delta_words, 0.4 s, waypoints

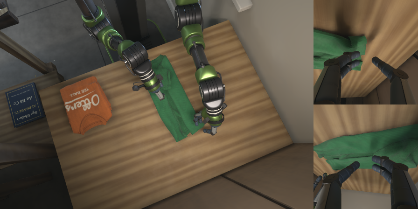R 15 877 238, 32 95 -5, -33 16 93, 28, tips 0 -23 145, 12 22 147, -12 22 146. L 200 895 78, -14 96 -25, 58 -13 -80, 28, tips 0 23 146, 12 -22 147, -12 -22 147. Base. Camera 973, 0 98 19, 100 0 0

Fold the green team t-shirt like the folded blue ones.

R right 69 down 10 near 156 tipaway 2 ccw 2 tipleft 9t500500500i500500500m500499500 L right 4 down 3 away 4 tipaway 5 cw 6 tipright 3 open 1t500500500i500499500m500500500 B500500500
